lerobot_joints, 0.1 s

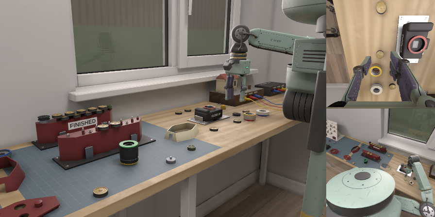R joints 77 106 -66 121 -63 101 -52, 582 -79 895, 0 1 -100, 98 21 0, 46. Torso joints 525. Base. Camera -202 725 1113, 84 -49 -24, -51 -86 0
{"j1.pos": 77.5, "j2.pos": 105.8, "j3.pos": -66.0, "j4.pos": 121.2, "j5.pos": -63.4, "j6.pos": 100.9, "j7.pos": -52.1, "grip.pos": 38, "t1.pos": 525.5, "forward.pos": 0.0, "left.pos": 0.0, "turn_left.pos": 0.0}

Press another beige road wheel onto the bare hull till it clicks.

{"j1.pos": 79.6, "j2.pos": 102.5, "j3.pos": -70.8, "j4.pos": 124.3, "j5.pos": -68.7, "j6.pos": 98.1, "j7.pos": -53.7, "grip.pos": 38, "t1.pos": 526.0, "forward.pos": -0.1, "left.pos": -0.1, "turn_left.pos": 0.0}
